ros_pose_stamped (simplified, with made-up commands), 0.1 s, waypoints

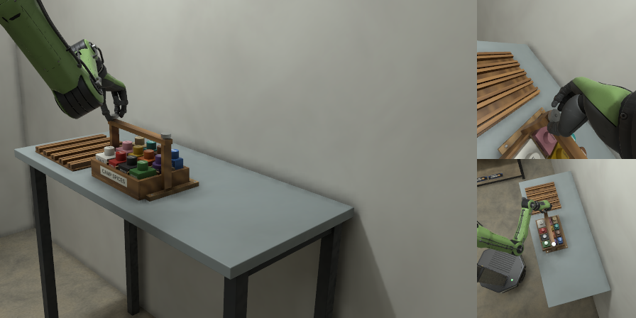R 480 -393 179, -5 -13 -99, 80 -59 3, 32, tips 14 23 124, 24 70 126, 6 70 125, -10 40 66. Base. Camera -1087 -492 557, 93 -18 -32, -17 -98 4
pose: {position: {x: 0.4798, y: -0.3926, z: 0.1786}, orientation: {x: 0.891, y: 0.449, z: -0.053, w: 0.045}}
gripper: {position: 0.0320}
thumb: {thumb_x: 0.0144, thumb_y: 0.0229, thumb_z: 0.1242}
index: {index_x: 0.0241, index_y: 0.0698, index_z: 0.1256}
middle: {middle_x: 0.0060, middle_y: 0.0700, middle_z: 0.1252}
ring: {ring_x: -0.0102, ring_y: 0.0405, ring_z: 0.0660}
base: {forward: 0.0000, left: 0.0000, turn_left: 0.000}

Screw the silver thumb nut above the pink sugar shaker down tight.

pose: {position: {x: 0.4791, y: -0.3925, z: 0.1788}, orientation: {x: 0.893, y: 0.445, z: -0.052, w: 0.046}}
gripper: {position: 0.0260}
thumb: {thumb_x: 0.0154, thumb_y: 0.0228, thumb_z: 0.1242}
index: {index_x: 0.0241, index_y: 0.0639, index_z: 0.1256}
middle: {middle_x: 0.0060, middle_y: 0.0650, middle_z: 0.1251}
ring: {ring_x: -0.0102, ring_y: 0.0405, ring_z: 0.0647}
base: {forward: 0.0001, left: 0.0000, turn_left: 0.000}
